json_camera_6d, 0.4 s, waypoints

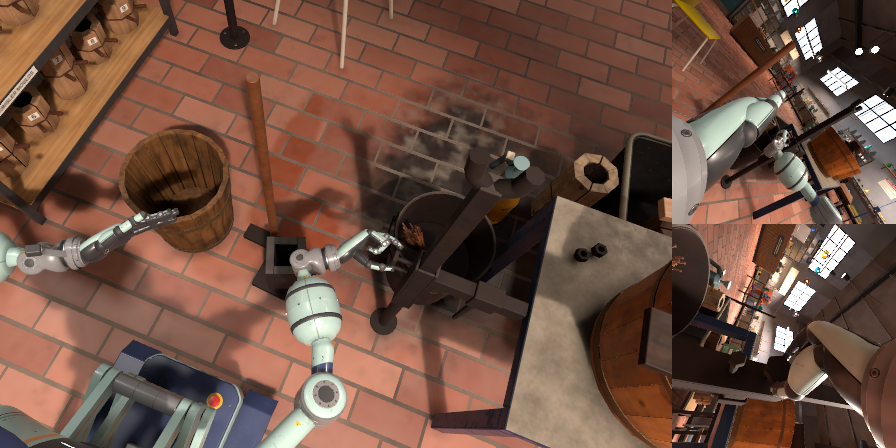R 139 79 1152, 92 39 -5, 39 -91 12, 25, tips 16 20 124, 16 75 125, 6 45 63, -10 43 56. L -370 63 946, 89 44 -13, -45 80 -40, 28, tips 55 -104 75, 26 -140 101, 5 -154 102, -18 -145 97. Camera 1719, 7 -39 -92
{"right": {"position": [0.139, 0.079, 1.152], "rotation": [-0.005, 0.128, 0.992, 0.393, -0.912, 0.120], "gripper": 0.025, "thumb": [0.016, 0.020, 0.124], "index": [0.016, 0.075, 0.125], "middle": [0.006, 0.045, 0.063], "ring": [-0.010, 0.043, 0.056]}, "left": {"position": [-0.370, 0.063, 0.946], "rotation": [0.076, -0.412, -0.908, -0.451, 0.798, -0.399], "gripper": 0.028, "thumb": [0.055, -0.104, 0.075], "index": [0.026, -0.140, 0.101], "middle": [0.005, -0.154, 0.102], "ring": [-0.018, -0.145, 0.097]}}

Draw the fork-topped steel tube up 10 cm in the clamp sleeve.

{"right": {"position": [0.140, 0.080, 1.152], "rotation": [-0.005, 0.127, 0.992, 0.394, -0.912, 0.118], "gripper": 0.027, "thumb": [0.015, 0.019, 0.123], "index": [0.018, 0.076, 0.125], "middle": [0.006, 0.046, 0.063], "ring": [-0.010, 0.043, 0.056]}, "left": {"position": [-0.371, 0.063, 0.946], "rotation": [0.076, -0.412, -0.908, -0.451, 0.798, -0.400], "gripper": 0.029, "thumb": [0.055, -0.104, 0.075], "index": [0.027, -0.143, 0.098], "middle": [0.005, -0.154, 0.102], "ring": [-0.018, -0.145, 0.097]}}
